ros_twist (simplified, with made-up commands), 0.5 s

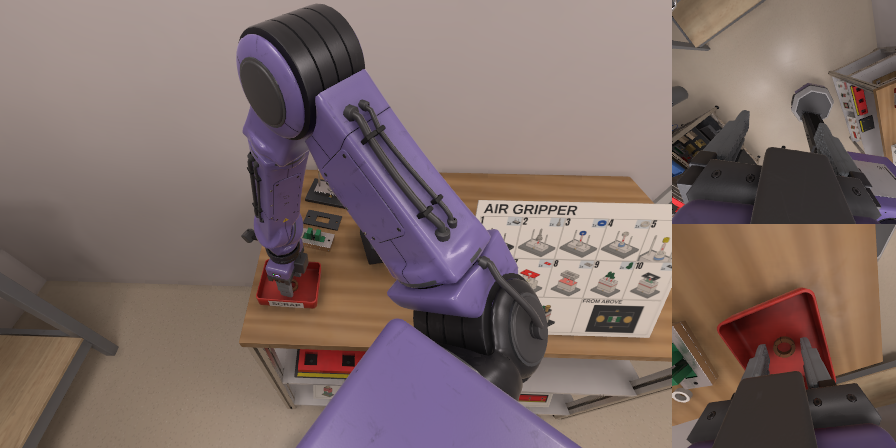R 417 -273 26, 0 0 -100, -42 91 0, 46. L 404 427 509, 0 0 -100, 0 -100 0, 94. Base. Head -50 49. Camera 100 -60 669, 41 -50 -76, -77 -64 0

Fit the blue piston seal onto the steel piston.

right_twist: {linear: {x: -0.077, y: -0.144, z: 0.107}, angular: {x: 0.00, y: 0.00, z: 0.00}}
right_gripper: {position: 0.046}
left_twist: {linear: {x: 0.000, y: 0.000, z: 0.000}, angular: {x: 0.00, y: 0.00, z: 0.00}}
left_gripper: {position: 0.094}
cmd_vel: {linear: {x: 0.000, y: 0.000}, angular: {z: 0.000}}
head: {pan: 0.00, tilt: 0.00}
